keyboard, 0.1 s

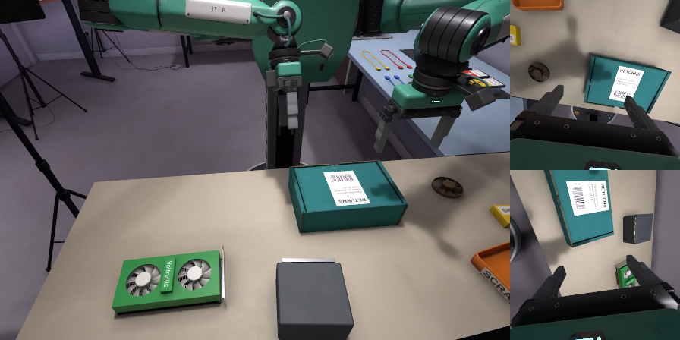R 66 347 550, 5 87 -49, 7 -50 -87, 110. L 304 350 464, 0 100 0, -100 0 -10, 110. Base. Camera 556, -2 67 74, 100 3 0

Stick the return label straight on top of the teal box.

esc
